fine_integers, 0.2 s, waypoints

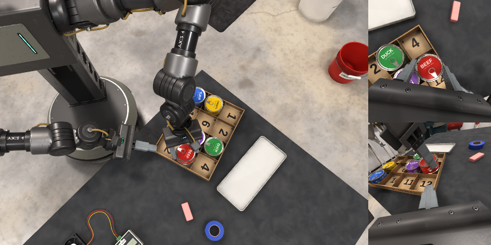R 470 377 36, 27 88 -40, 96 -29 0, 0. L 509 480 56, 37 3 -93, 8 -100 0, 65. Camera 712 435 926, -33 7 -94, 20 98 0
47036,37715,3592,-17652,-13052,-11506,0,50874,48029,5587,-30699,-1225,-5877,6502

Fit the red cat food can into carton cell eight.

47090,37664,3440,-17699,-13083,-11472,0,51276,48109,4685,-30896,-1230,-4766,4500
